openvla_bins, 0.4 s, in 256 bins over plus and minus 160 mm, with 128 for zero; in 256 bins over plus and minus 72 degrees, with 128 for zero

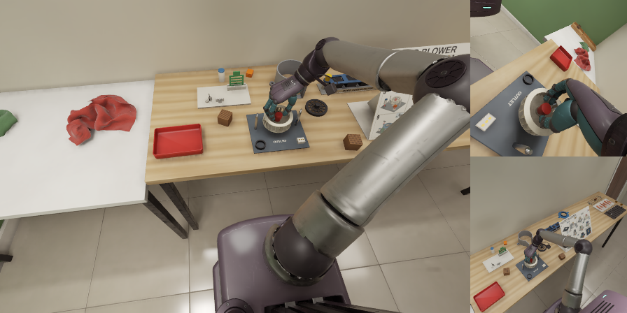R 154 -150 753, -1 51 86, -97 22 -14, 32, tips 15 23 125, 24 70 126, 6 70 125, -10 40 66, -21 39 59. Base. Camera 646, 0 -52 -86

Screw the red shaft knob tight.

128 127 128 128 92 68 56 128 133 128 127 123 128 128 125 129 128 128 128 128 128 128 128 128 128
